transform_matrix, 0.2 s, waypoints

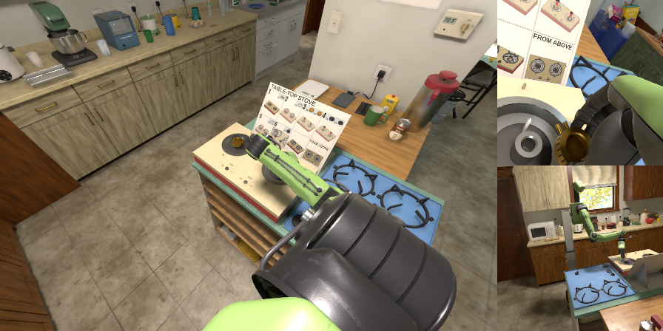R 368 -522 986, 0 -9 -100, -51 -86 8, 35, tips 15 21 124, 25 71 126, 6 70 125, -10 43 56. Base. Head -45 50. Camera 103 -55 1632, 46 -45 -76, -71 -71 0
matrix: 0.859 -0.512 -0.001 0.368 -0.510 -0.855 -0.094 -0.522 0.047 0.081 -0.996 0.986; gripper: 0.035; thumb: 0.015 0.021 0.124; index: 0.025 0.071 0.126; middle: 0.006 0.070 0.125; ring: -0.010 0.043 0.056
base: 0.000 0.000 0.000
head: -0.783 0.871

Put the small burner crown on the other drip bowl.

matrix: 0.863 -0.505 -0.003 0.369 -0.503 -0.859 -0.093 -0.522 0.044 0.082 -0.996 0.986; gripper: 0.020; thumb: 0.019 0.058 0.111; index: 0.021 0.050 0.119; middle: 0.005 0.053 0.119
base: 0.000 0.000 -0.014
